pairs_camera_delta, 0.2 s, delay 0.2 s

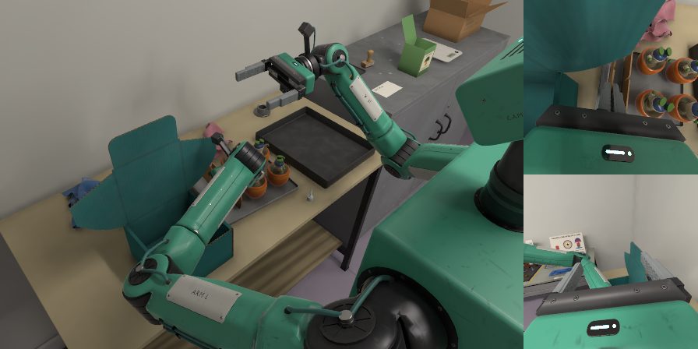R -13 -185 845, -82 42 -38, -57 -63 53, 110. L -119 14 1127, -40 24 89, 80 -38 46, 3. Base. Camera 906, 4 -74 -68

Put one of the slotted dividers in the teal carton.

R: position x=+0 y=+0 z=+0 rotation rx=+0.1 ry=+0.0 rz=+0.0 | L: position x=+1 y=-10 z=-9 grip=+3 | base forward=+0 left=+0 turn_left=+0.0
